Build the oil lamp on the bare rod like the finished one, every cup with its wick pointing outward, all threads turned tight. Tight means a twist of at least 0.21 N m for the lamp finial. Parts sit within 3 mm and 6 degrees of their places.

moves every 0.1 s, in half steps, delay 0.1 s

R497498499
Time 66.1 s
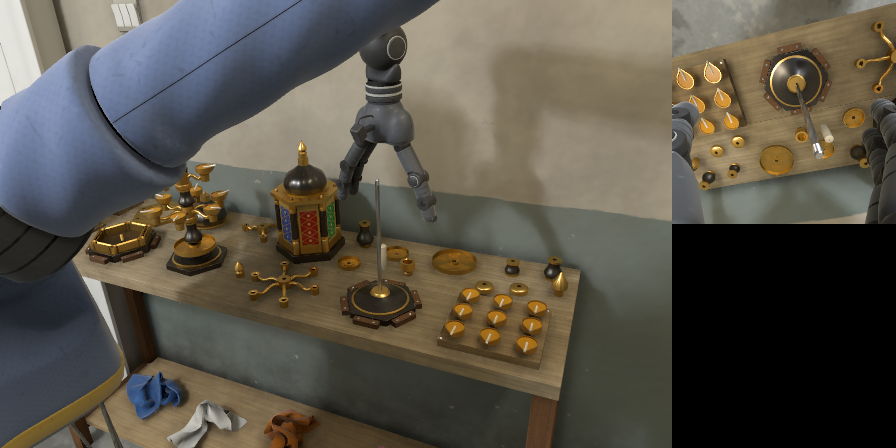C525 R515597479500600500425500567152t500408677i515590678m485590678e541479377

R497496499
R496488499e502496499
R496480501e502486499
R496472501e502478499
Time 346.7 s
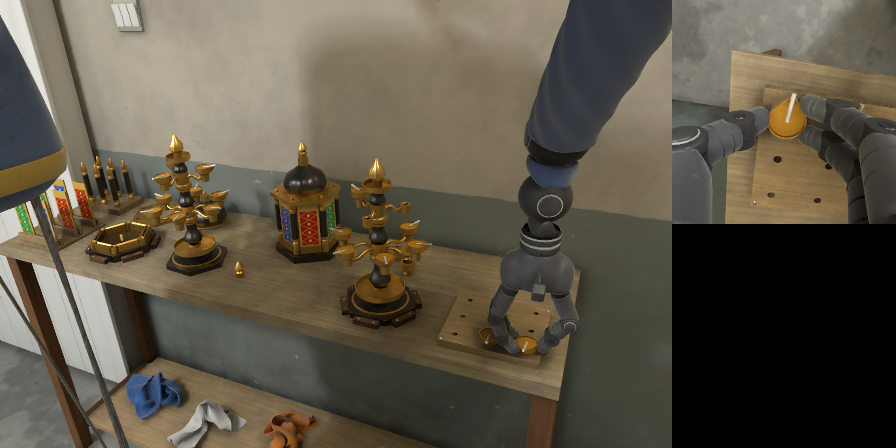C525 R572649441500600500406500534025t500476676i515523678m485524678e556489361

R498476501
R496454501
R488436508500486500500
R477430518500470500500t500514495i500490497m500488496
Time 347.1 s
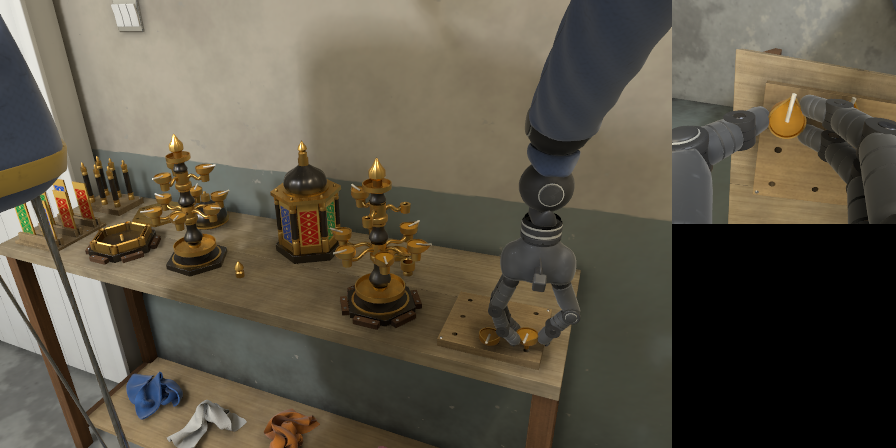C525 R571643441500600500406500533025t500476676i515523678m485524678e556486359

R469432527500454500500t500516494i500489496m500486495
R462436532498440501500t500517494i500487496m500485495
R459444535498434501500t500518493i500487495m500484494e502488512
R455446536498434501500e502490512
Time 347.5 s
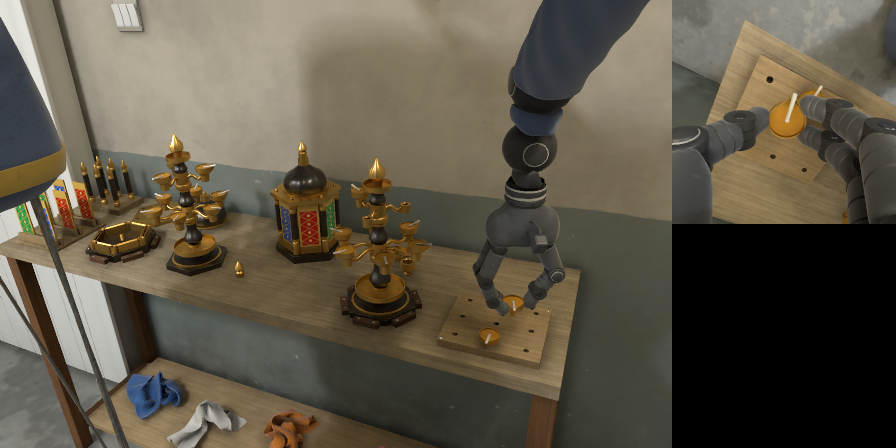C525 R565629447500600500400500497024t500476676i515523677m485523678e557479359

R453448537498434501500m500485495
R452446539500434500500
R451446542500434500500
R450448540498436501500e503468541
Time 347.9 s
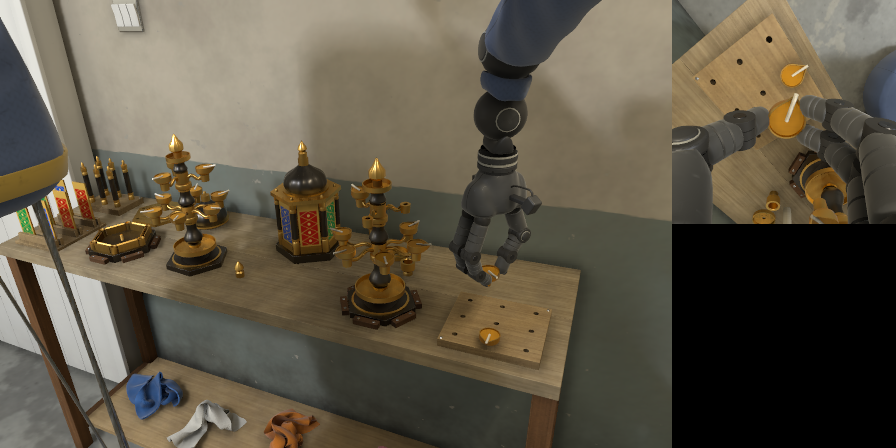C525 R556619455501600500413501450024t500476676i515523677m485523678e558475363

R449448543498436501500e501466546
R449450543498434501500e500468544
R448452541499434503500e499474540
R448452541501436502500e498468539
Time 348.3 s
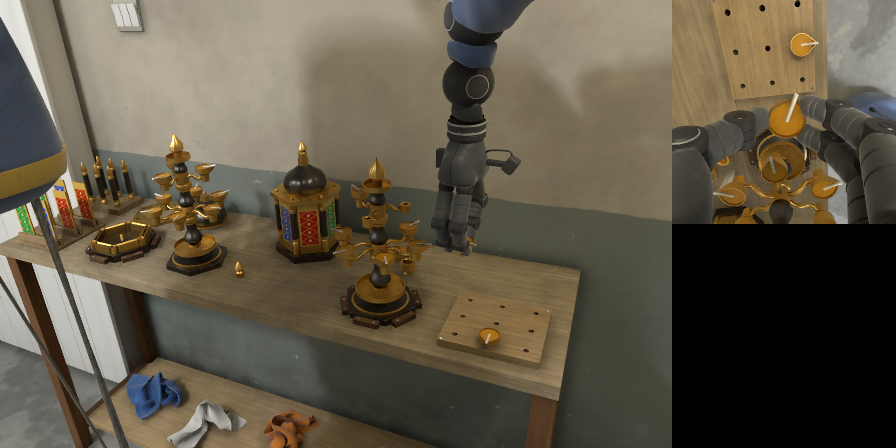C525 R545608464501600499447500415024t500476676i515523677m485523678e558467371

R448452539500436500500
R447450543500434500500
R445452544498434501500
R447452543500438500500
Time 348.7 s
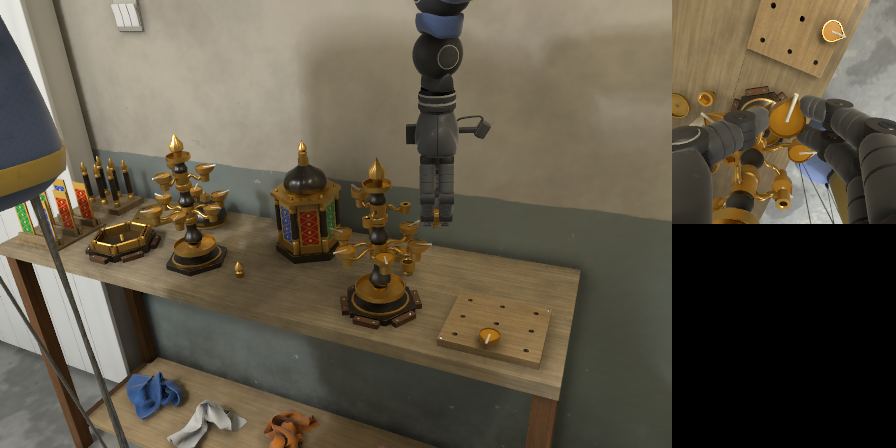C525 R535599473501600500493500400024t500476676i515523677m485523678e557460380

R448456541500460500500e492472545
R456462534500482500500e492478539
R473476520t500516494i500489496m500487495e495490523
Rt500512496i500491498m500490497
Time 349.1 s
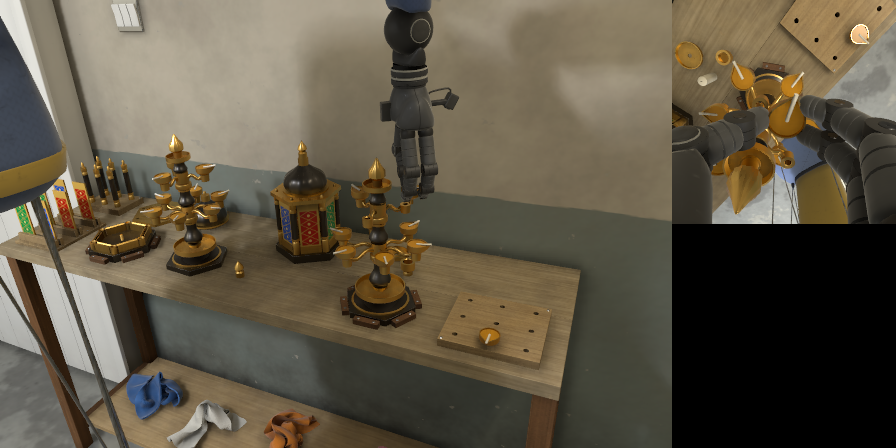C525 R526591481501600500518500402024t500476676i515523677m485523678e556453390

hold
Ri500491497
R496498501
R494500508500496500500
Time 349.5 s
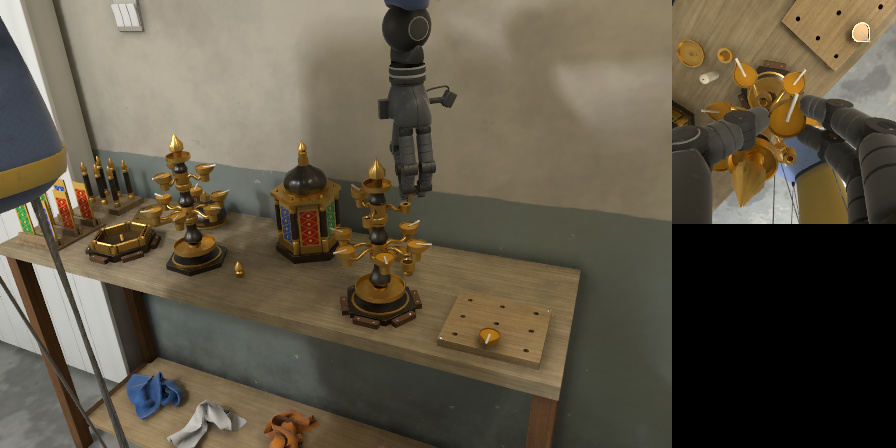C525 R525590481501600500518500402024t500476676i515523678m485523678e555453391

R494502515500492500500
R494504521500486500500
R496506525500484500500
R495506523499486498500
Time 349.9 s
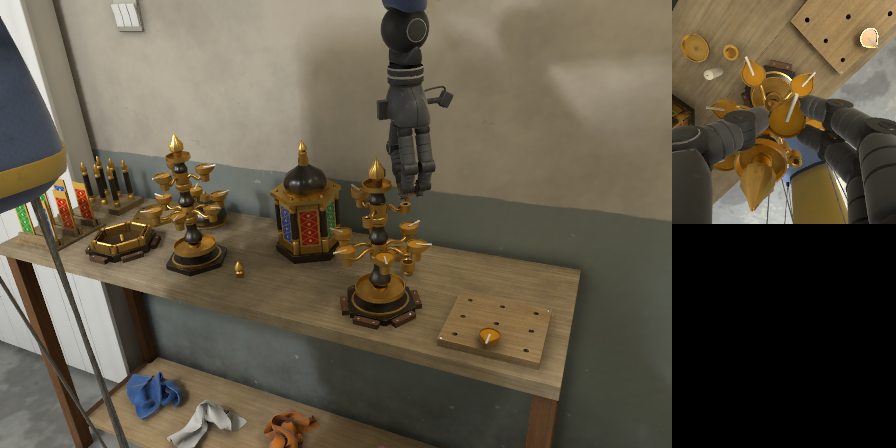C525 R525592485501600500525500403024t500476676i515523677m485523678e555453394

R496504518499488498500
R495504510
R497506503
R497508499
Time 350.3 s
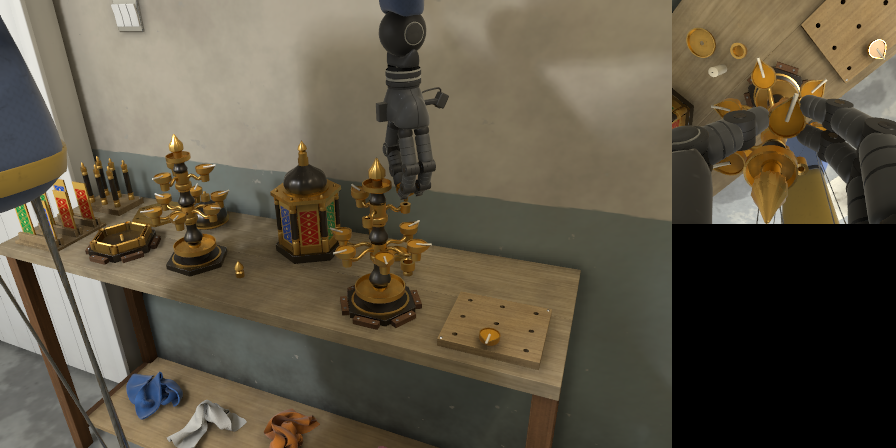C525 R525593488501600499532499405024t500476676i515523677m485523678e554454399

R497508499
hold
hold
hold
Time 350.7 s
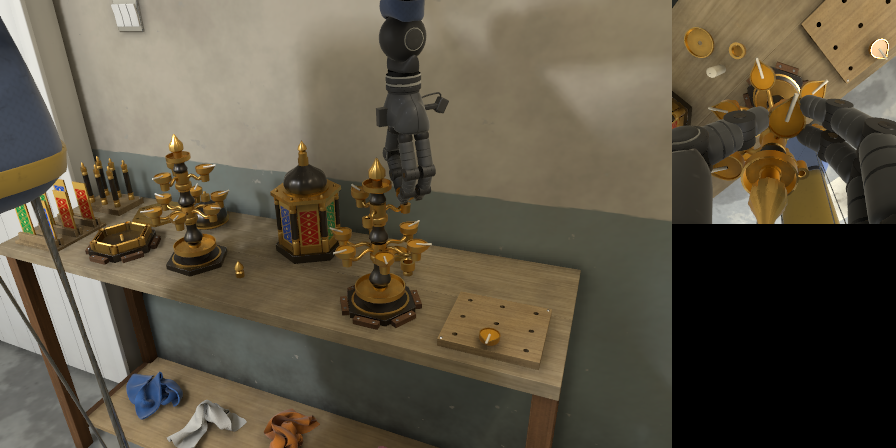C525 R525595488501600500532499405024t500476676i515523677m485523678e554455399

R497504499
R497510499
R497510499
R497508499
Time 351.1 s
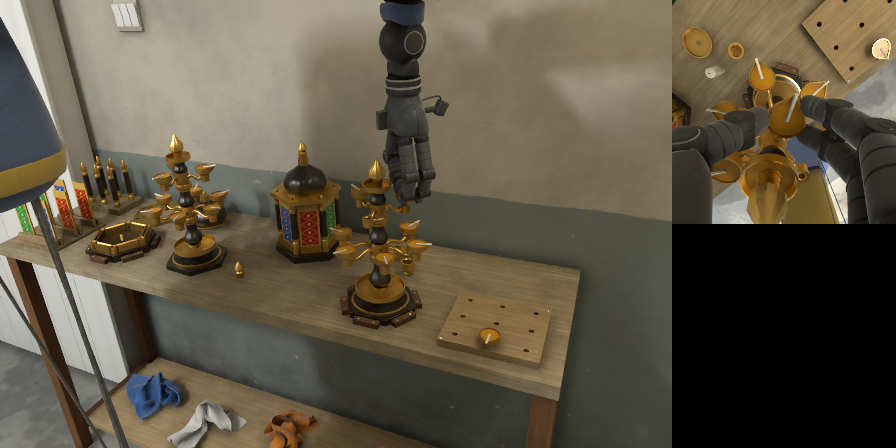C525 R525597488501600500532499405024t500476676i515523677m485523678e554456399

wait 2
Rt500514495i500489497m500488496
Ri500490497m500489497
Rt500511496i500492497m500491497
Rt500504499i500497499m500497499
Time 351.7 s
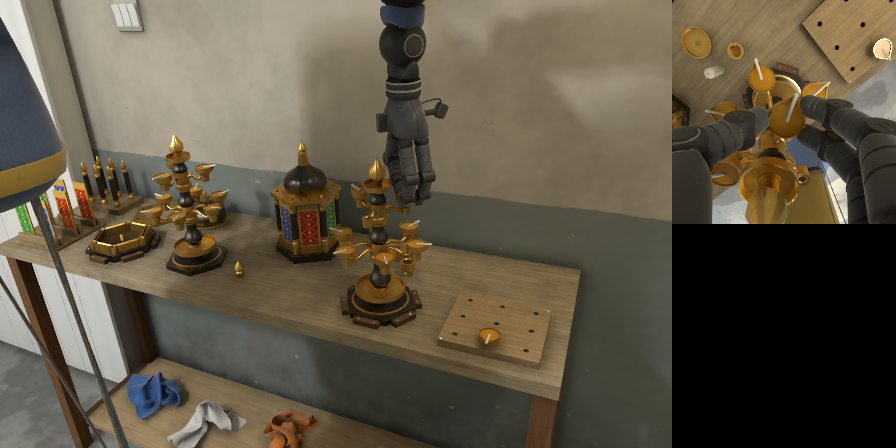C525 R525598488501600500532499405024t500476676i515523677m485523678e555457399

Rt500499500i500501500m500501500
Rt500498500i500502500m500502500
Rt500497500i500504500m500503500
Rt500497500i500504500m500504500
